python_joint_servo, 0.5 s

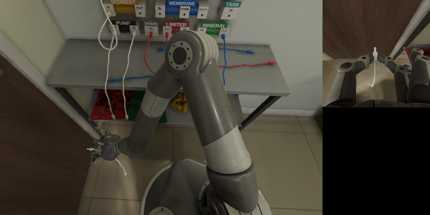R joints -39 53 39 135 154 48 -140, 75 557 600, -21 79 -58, 97 25 0, 7, tips 0 -18 175, 30 95 176, 0 12 178, -30 95 176. Torso joints 506. Base. Head 22 60. Camera 2 182 1359, 47 19 -86, 37 -93 0
arm.servo_j([-0.679, 0.921, 0.686, 2.361, 2.691, 0.832, -2.438])
arm.gripper.move(0.007)
arm.move_thumb(0.000, -0.018, 0.175)
arm.move_index(0.030, 0.095, 0.176)
arm.move_middle(0.000, 0.012, 0.178)
arm.move_ring(-0.030, 0.095, 0.176)
torso.move(0.506)
base.move(0.000, 0.000, 0.000)
head.move(0.382, 1.044)

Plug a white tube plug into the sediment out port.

arm.servo_j([-0.686, 0.937, 0.677, 2.356, 2.684, 0.844, -2.447])
arm.gripper.move(0.000)
arm.move_thumb(0.000, 0.004, 0.165)
arm.move_middle(0.000, -0.022, 0.159)
torso.move(0.560)
